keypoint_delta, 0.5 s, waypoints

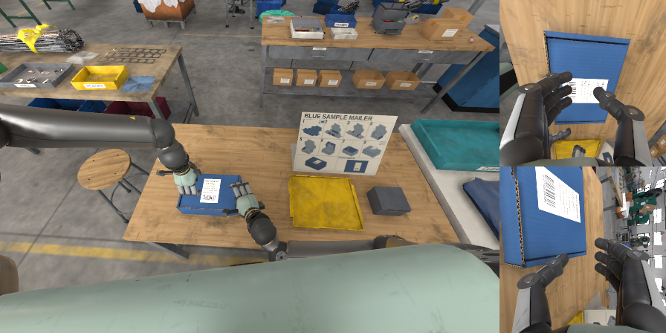R -50 664 323, -39 47 79, 1 -86 52, 41, tips 0 -32 145, 23 27 147, 0 27 147, -23 26 147. L -223 645 345, 0 99 10, 4 -10 99, 32, tips 0 26 145, 23 -24 146, 0 -24 147, -23 -24 146. Base. Head -6 56. Camera 1585, 0 83 56, 100 0 0

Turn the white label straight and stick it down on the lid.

R589483515500495503500502497t500502500i500501500m500501500r500501500 L386483509500501500500501500t500500500i500499500m500500500r500500500 B500500500 E500500
